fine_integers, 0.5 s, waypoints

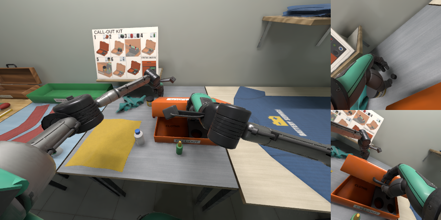R 464 32 990, 35 23 -91, 92 11 38, 6, tips 15 37 124, 24 57 125, 6 58 126, -10 43 56, -22 42 51. L 729 245 851, 0 -1 -100, -98 -19 0, 30, tips 15 -24 123, 23 -70 125, 6 -70 124, -10 -40 65, -21 -39 59. Base. Head 16 33. Camera 152 25 1278, 71 24 -66, 28 -96 -4
46423,3186,99038,19301,22455,6197,551,1489,3712,12391,2358,5698,12492,608,5828,12591,-1010,4308,5595,-2183,4195,5074,72856,24469,85143,24236,-19933,60,3028,1529,-2441,12346,2335,-6961,12479,579,-6977,12428,-992,-3995,6512,-2144,-3871,5875,0,0,0,2855,5789

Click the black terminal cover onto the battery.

46365,3197,99104,19310,22447,6196,0,1722,4801,12015,2270,5372,12349,629,5170,12278,-1021,4333,5578,-2144,4196,5070,72746,24422,82550,24247,-19928,69,2289,1517,-2506,12433,2350,-6791,12554,635,-6893,12524,-990,-4088,6584,-2062,-3869,5949,-3,-13,-3,2847,5789
